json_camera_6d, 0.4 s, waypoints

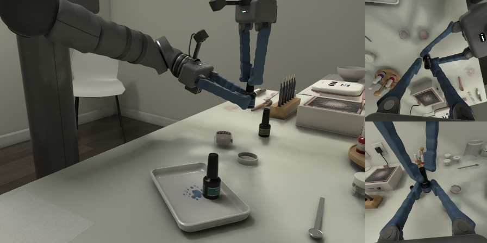R 148 -52 701, 82 48 -32, -48 26 -84, 26. L 155 -101 679, 2 95 32, -27 -30 92, 26. Camera 264, 2 -95 -31
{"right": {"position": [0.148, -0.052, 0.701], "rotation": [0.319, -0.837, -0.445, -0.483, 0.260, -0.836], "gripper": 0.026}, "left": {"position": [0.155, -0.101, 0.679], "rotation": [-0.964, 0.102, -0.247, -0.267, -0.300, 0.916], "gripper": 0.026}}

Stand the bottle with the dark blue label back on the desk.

{"right": {"position": [0.148, -0.052, 0.701], "rotation": [0.319, -0.837, -0.445, -0.483, 0.260, -0.836], "gripper": 0.000}, "left": {"position": [0.155, -0.101, 0.680], "rotation": [-0.755, -0.122, 0.644, 0.653, -0.218, 0.725], "gripper": 0.026}}
